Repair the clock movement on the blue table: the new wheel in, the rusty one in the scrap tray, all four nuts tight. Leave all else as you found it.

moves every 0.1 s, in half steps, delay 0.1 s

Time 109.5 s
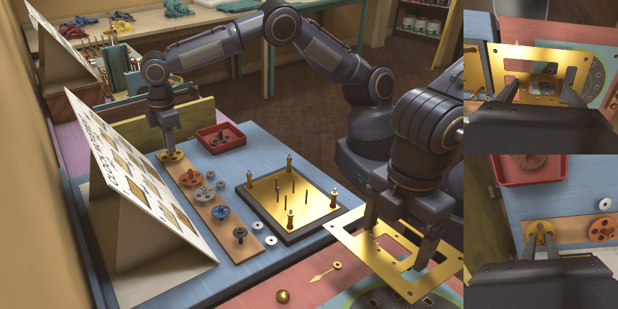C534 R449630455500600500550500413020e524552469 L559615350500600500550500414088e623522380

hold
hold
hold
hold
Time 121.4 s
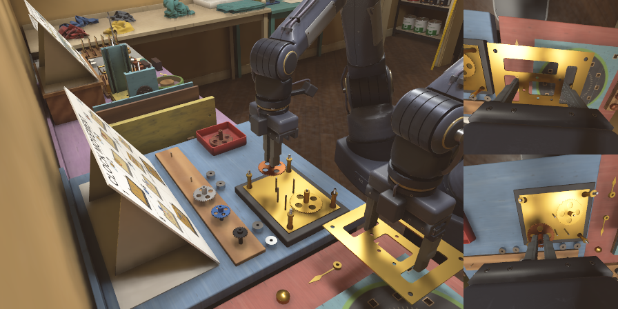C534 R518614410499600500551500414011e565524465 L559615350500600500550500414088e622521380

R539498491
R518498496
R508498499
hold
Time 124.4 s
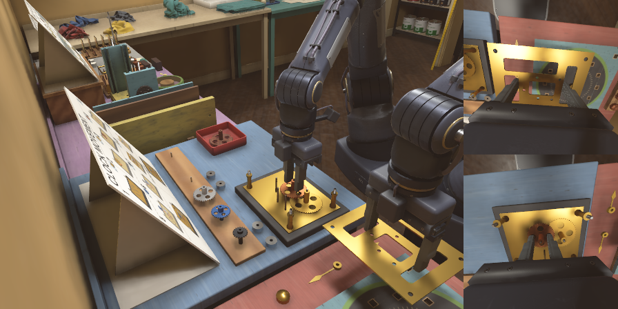C534 R527627407500600500551500414026e566525460 L559615350500600500550500414088e622521380

hold
hold
hold
R502482501
R502466501
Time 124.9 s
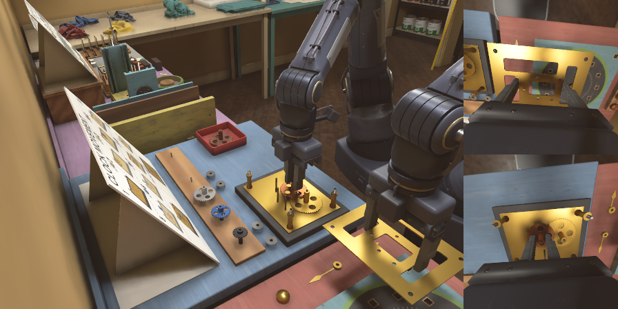C534 R527627408500600500551500414020e566525460 L559615350500600500550500414088e622521380

R502458501
R499460502
R489474502
R473490503
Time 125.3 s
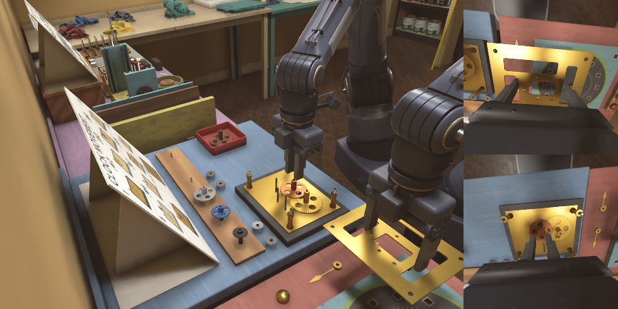C534 R527619407500600500551500414020e568524463 L559615350500600500550500414088e622521380

R446500503
R422500502
R399500503
R386498503
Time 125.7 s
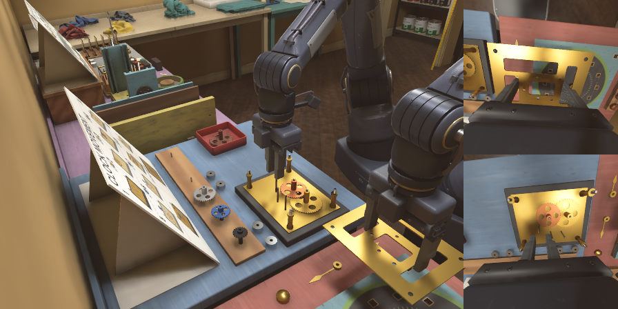C534 R514619407500600500551500414020e563526461 L559615350500600500550500414088e622521380

R378498505
R383500504
R393508504
R406516503
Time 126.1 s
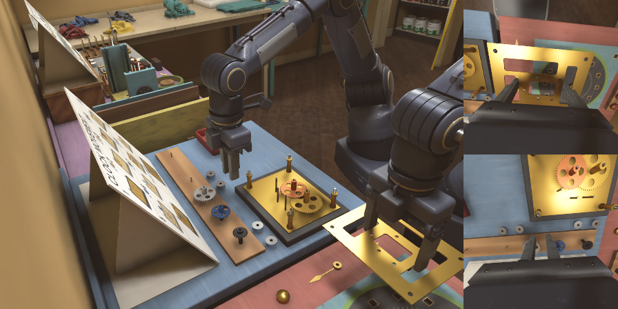C534 R489619408500600500551500414020e550535455 L559615350500600500550500414088e622521380

R434520501
R464518501
R484510501
R494502501
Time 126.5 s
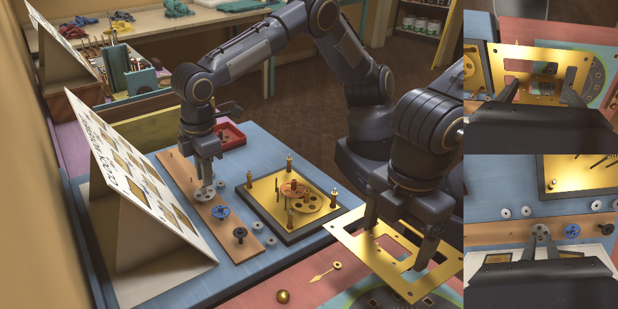C534 R477623408500600500551500414020e540543451 L559615350500600500550500414088e623521380

hold
hold
hold
R500508503
R500516503
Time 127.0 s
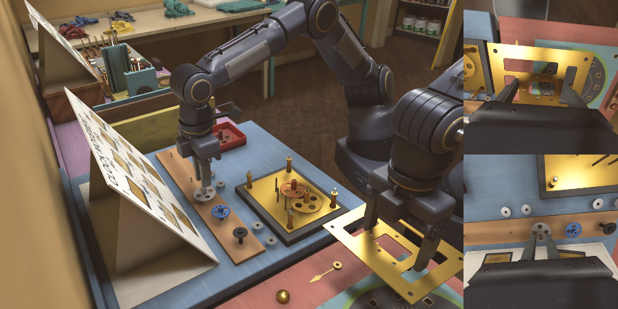C534 R476623408500600500551500414020e539544450 L559615350500600500550500414088e623521380

R500524503
R503526502
R503522502
R502514501
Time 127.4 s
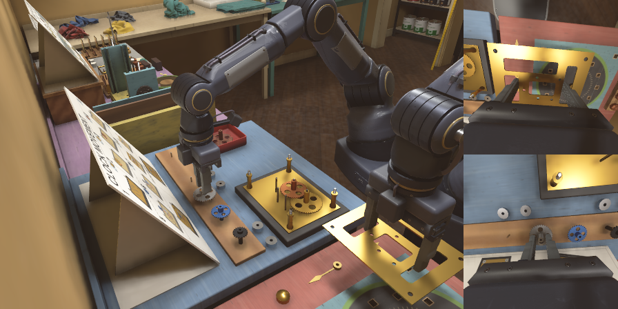C534 R476629408500600500551500414020e538545450 L559615350500600500550500414088e623521380

R502506501
R502502501
hold
R502498501500500500480
R502500501
hold
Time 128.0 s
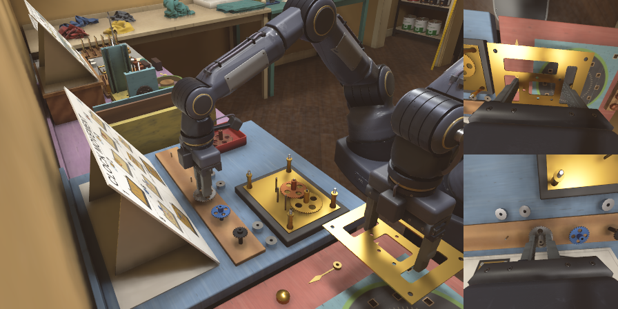C534 R476630408500600500551500414020e538546450 L559615350500600500550500414088e623521380

hold
hold
hold
hold
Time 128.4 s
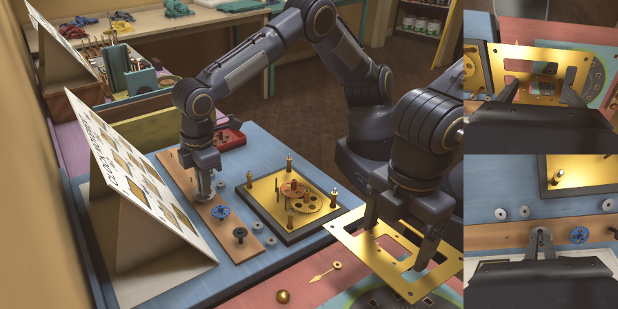C534 R476631408500600500551500414011e538546449 L559615350500600500550500414088e623521380

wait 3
R502484501
R502466501
R502440501
R504426501e515486503
R516434502
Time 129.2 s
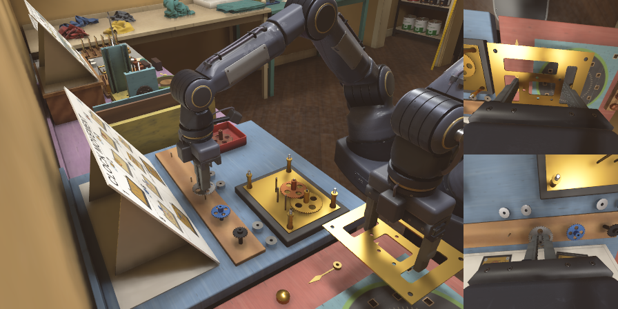C534 R476624408500600500551500414011e539544451 L559615350500600500550500414088e623521380

R530456502
R559478504
R589490503
R612496503
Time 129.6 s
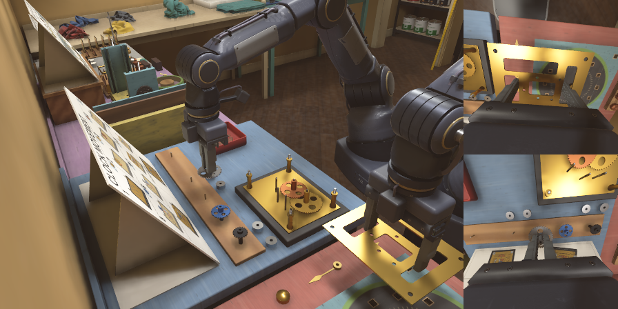C534 R483614408500600500551500414011e545538453 L559615350500600500550500414088e623522380

R624498504
R618498505
R605498505
R575498503
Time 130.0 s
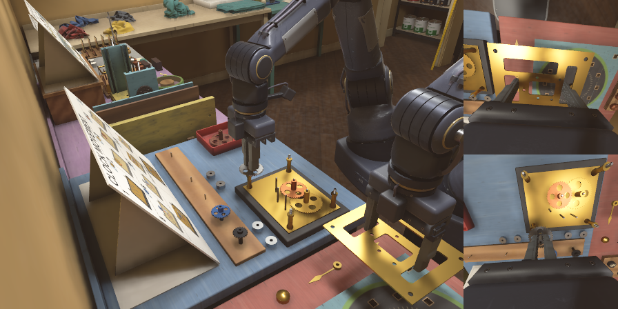C534 R506614409499600500551500414011e559528461 L559615350500600500550500414088e622522380

R546498502
R522500501
hold
R502498501
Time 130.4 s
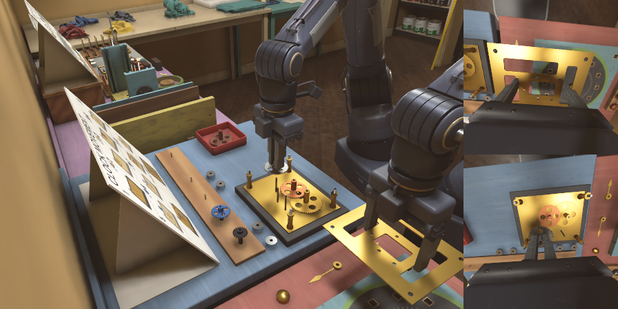C534 R518614409500600500550500414011e564525464 L559615350500600500550500414088e622522380

hold
hold
R502504504
R502510504
R500512503
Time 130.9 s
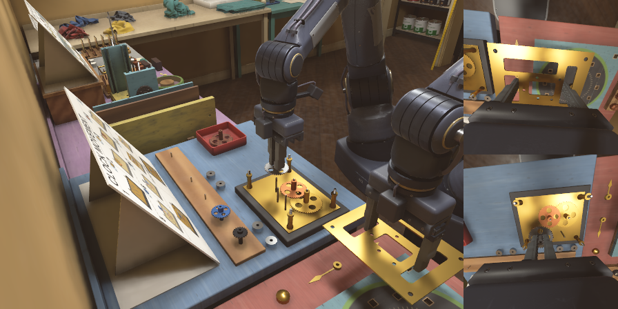C534 R518615409500600500551500414011e564525464 L559615350500600500550500414088e622522380

R502512501
R502514501
R502516501
R502514501
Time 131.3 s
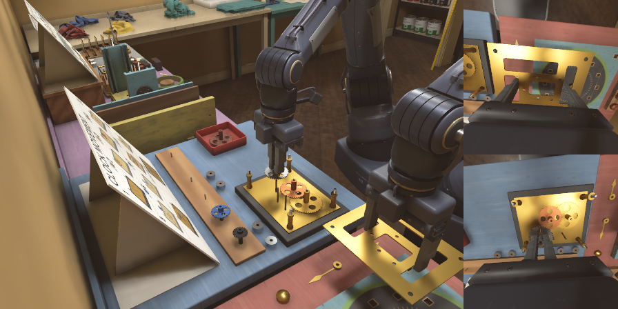C534 R518618409500600500551500414011e564525463 L559615350500600500550500414088e622522380

R502510501
R502504501
hold
hold
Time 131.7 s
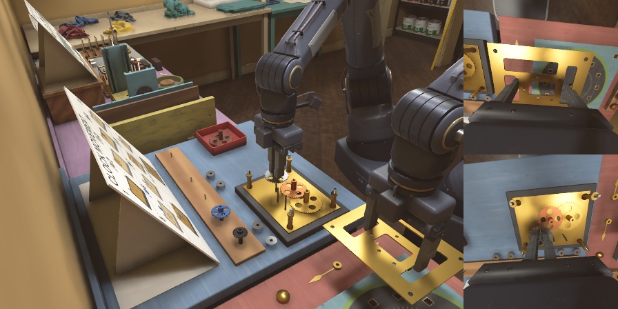C534 R518620409500600500551500414011e563526462 L559615350500600500550500414088e622522380

hold
R502506501
R502514501
R500524503
R500526503
R503526502
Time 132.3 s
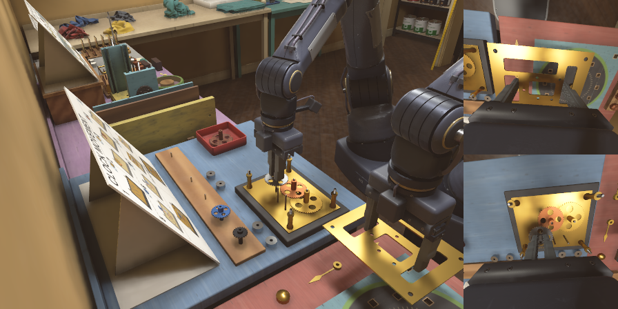C534 R518623409500600500551500414011e562526461 L559615350500600500550500414088e622522380

R502520501
R502510501
R502504501499502502514
R502500501499502502509
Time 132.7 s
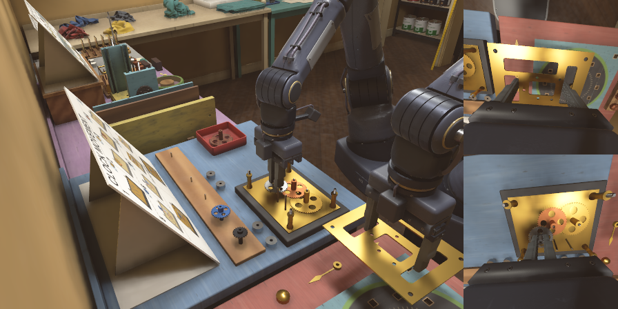C534 R518628409500600500551500414011e561527460 L559615350500600500550500414088e622522380

R502500501500500500500
hold
hold
hold
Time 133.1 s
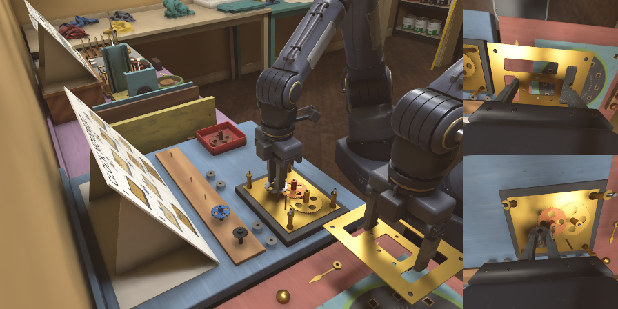C534 R518628409500600500550500414020e561527459 L559615350500600500550500414088e622522380

R500482503e508496503
R500464503e513492509
R502456501
R500460500
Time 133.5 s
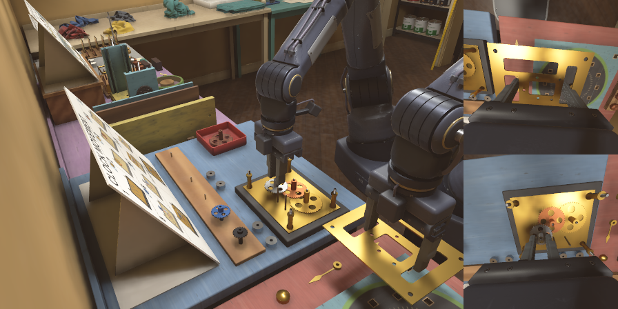C534 R518623409500600500550500413020e563526460 L559615350500600500550500414088e622522380

R491474496
R479488487
R456498475
R436500463
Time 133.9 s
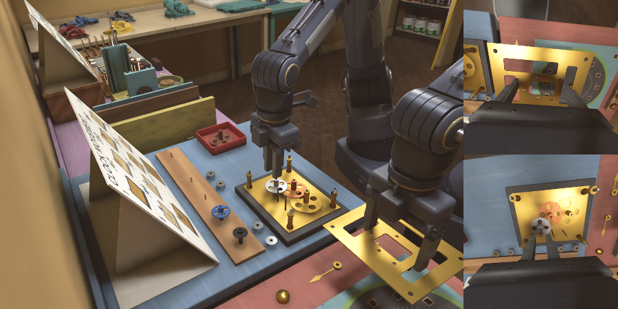C534 R514619407500600500550500413020e563526461 L559615350500600500550500414088e622522380

R418500452
R407502447
R412508451
R425516457
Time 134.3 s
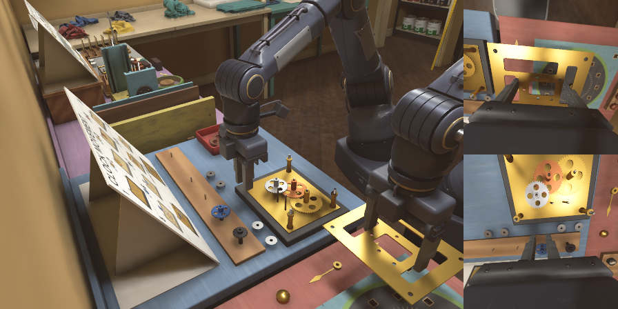C534 R497619397500600501550500414020e553535450 L559615350500600500550500414088e622522380

R448520469
R469518482
R486510492
R496504499
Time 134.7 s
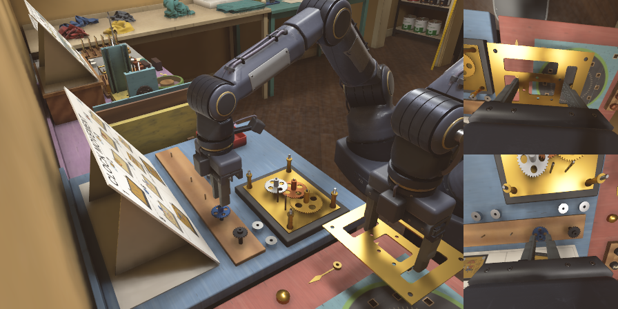C534 R487623391500600500550500414020e544546442 L559615350500600500550500414088e623521380

hold
hold
hold
R500504503
R500512503
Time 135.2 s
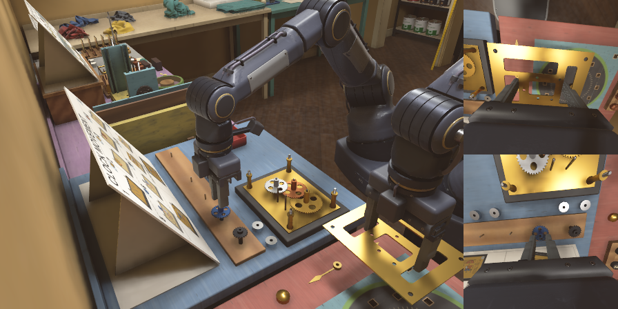C534 R486624391500600500550500413020e544546442 L559615350500600500550500414088e623521380

R500520503
R502524501
R502520501
R502514501
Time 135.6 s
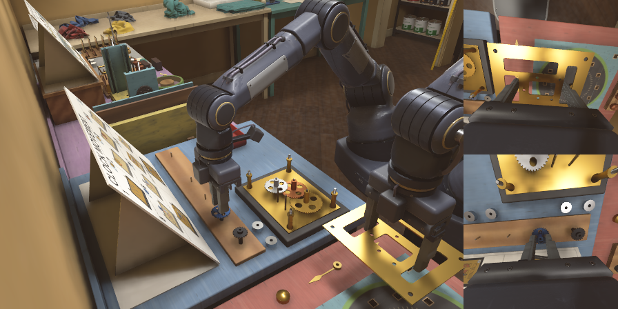C534 R486628391500600500550500414020e543547441 L559615350500600500550500414088e623522380

hold
R500502503
hold
R502500501498500499480
hold
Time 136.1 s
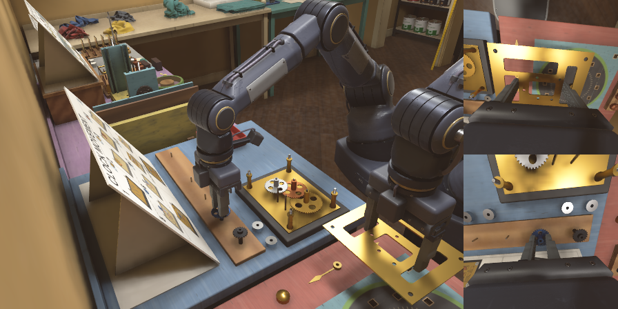C534 R486630391500600500550500413020e543548441 L559615350500600500550500414088e623521380

hold
hold
hold
hold
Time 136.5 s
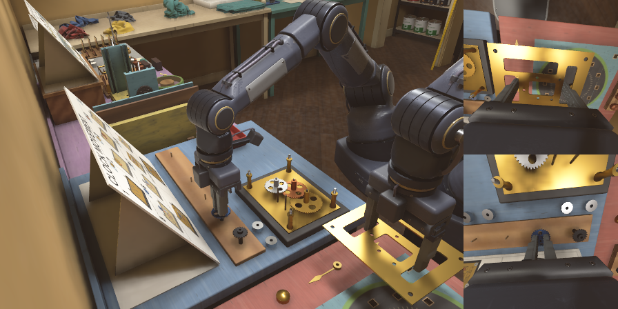C534 R486630391500600500550500413011e542548441 L559615350500600500550500414088e623522380

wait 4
R500484503
R500466503
R502440501
R503426502
R512432504
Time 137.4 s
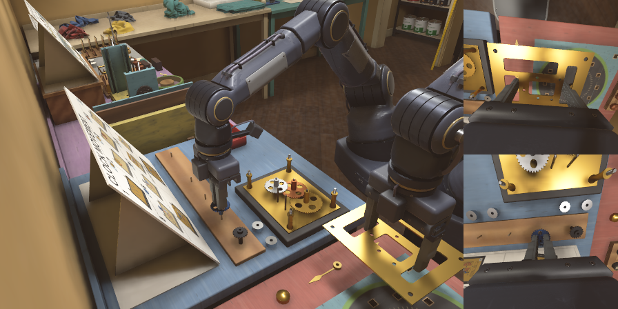C534 R486624391500600500550499414011e543546442 L559615350500600500550500414088e623522380

R526456509
R547476514
R566490521e548454523
R586498528e559448531
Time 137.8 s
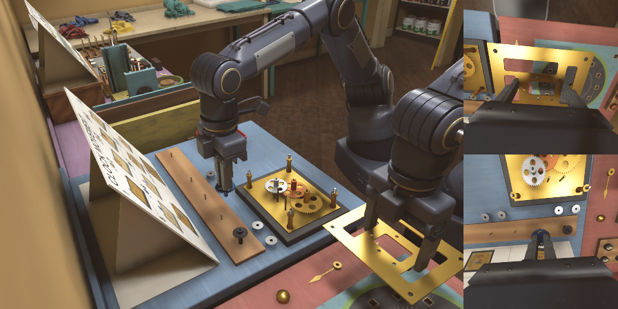C534 R491613392500600500550499413011e548541446 L559615350500600500550500414088e623522380

R596498531e558448540
R593498529
R579498524
R554500517
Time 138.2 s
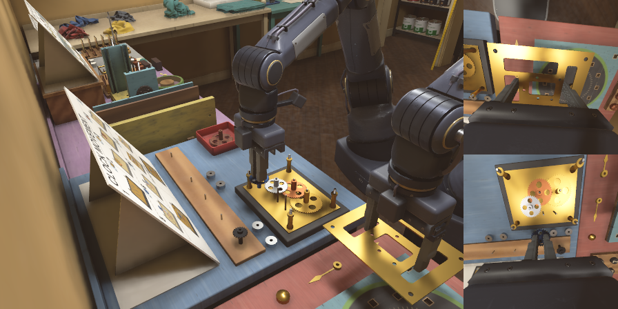C534 R509613398500600499550499414011e560530454 L559615350500600500550500414088e622521380

R533498512
R517498507
R508498503
hold
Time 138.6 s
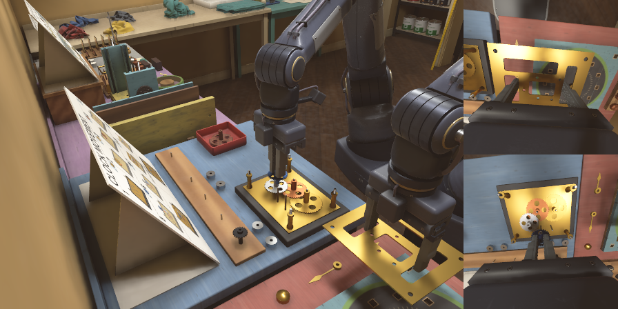C534 R517613400500600500550500414011e564527458 L559615350500600500550500414088e622521380

R502498501
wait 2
R502504501
R502510501
R502514501
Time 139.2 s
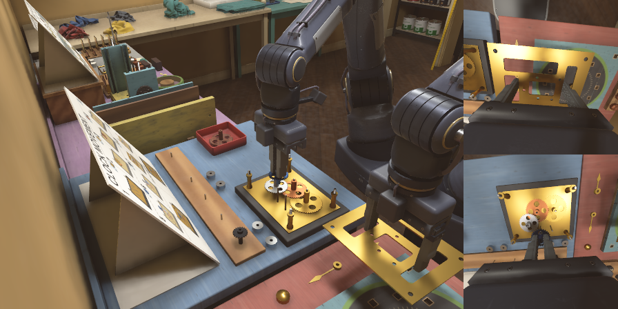C534 R518614400500600500550500414011e564527458 L559615350500600500550500414088e622521380

R502514501
R500514503
R500514503
R502514501
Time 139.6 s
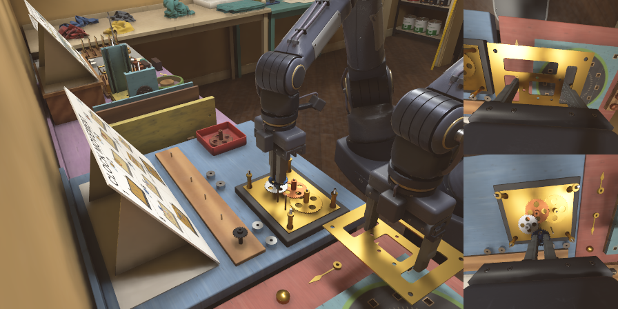C534 R517617400500600500550500413011e563527457 L559615350500600500550500414088e622521380

R502512501
hold
hold
hold
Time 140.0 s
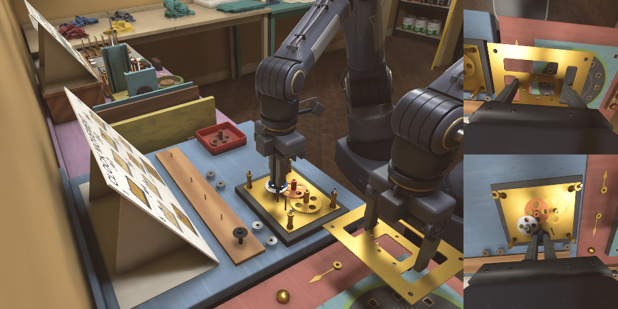C534 R517619400500600500550500413011e563528456 L559615350500600500550500414088e622521380

R502506501
R502516501
R502524501
R502526501
R502524501
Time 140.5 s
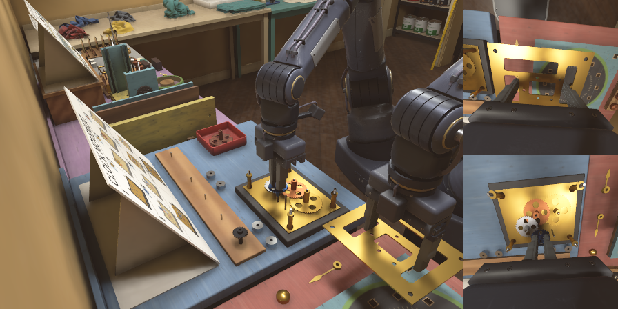C534 R518622400500600500550500414011e562528455 L559615350500600500550500414088e622521380

R502518501
R502510501
R502504501502500501514
R502500501499500502509
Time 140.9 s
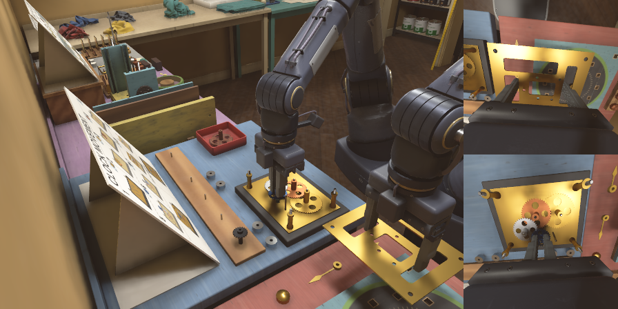C534 R518627400500600500550500413011e561529453 L559615350500600500550500414088e622521380

hold
hold
R502500501500500500500
hold
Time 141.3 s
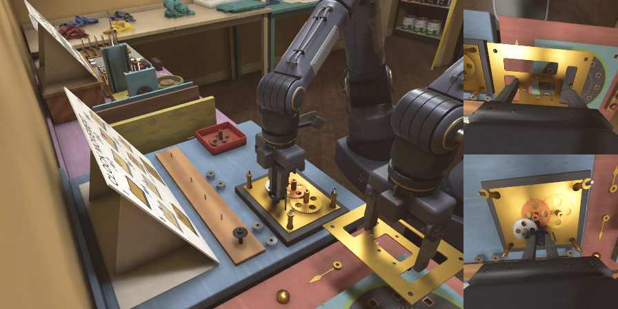C534 R518627400500600499550500413020e561529453 L559615350500600500550500414088e622521380

hold
R500498503
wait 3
R502484501
R502468501
R502460501
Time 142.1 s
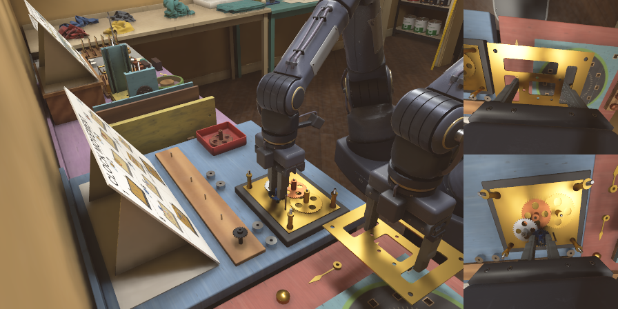C534 R518626400500600500550500413020e562529454 L559615350500600500550500414088e622521380

R502462501
R495476494
R486490482
R470500463
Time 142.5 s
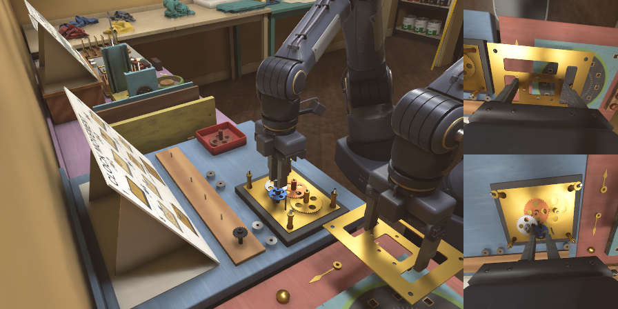C534 R517619400500600499550500413020e563528456 L559615350500600500550500414088e622521380

R456500445
R443500429
R438500422
R441508425
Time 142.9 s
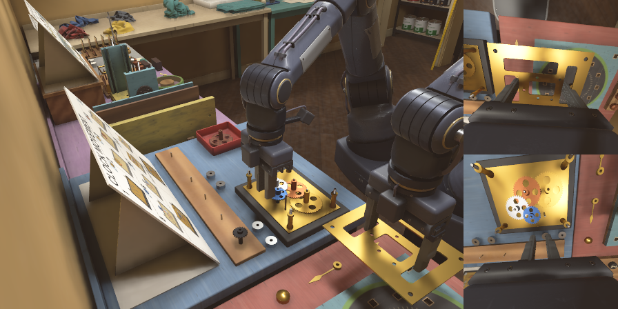C534 R509619389500600500550500413020e557535446 L559615350500600500550500414088e622521380

R449516438
R464520454
R480518473
R491510488
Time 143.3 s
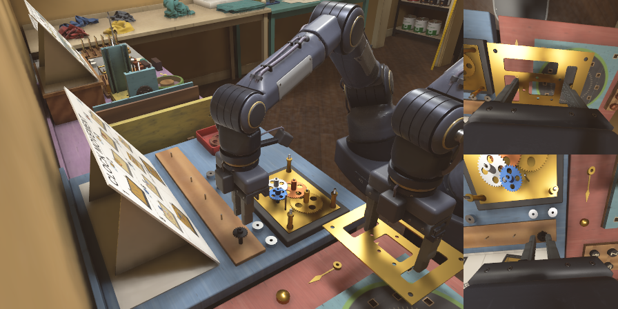C534 R498622375500600500550500414020e548549434 L559615349500600500550500414088e622521380

hold
hold
hold
hold
hold
